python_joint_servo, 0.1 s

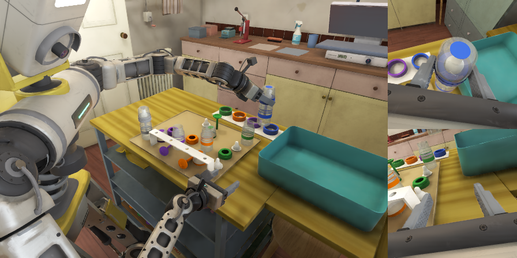R joints 28 27 -68 103 -27 -24 -115, 463 58 61, 71 68 -19, 69 -73 0, 72. L joints 82 50 -82 94 -144 61 65, 649 285 228, 83 14 -55, 16 -99 0, 55. Torso joints 404. Base. Camera 337 -503 603, 4 85 -53, 100 -6 -2
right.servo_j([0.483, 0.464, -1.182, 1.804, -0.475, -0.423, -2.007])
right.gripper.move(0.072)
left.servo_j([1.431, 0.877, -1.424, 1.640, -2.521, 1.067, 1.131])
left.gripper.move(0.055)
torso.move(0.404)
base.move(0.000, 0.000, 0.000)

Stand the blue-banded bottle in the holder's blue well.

left.servo_j([1.414, 0.813, -1.415, 1.442, -2.553, 1.053, 1.144])
left.gripper.move(0.047)
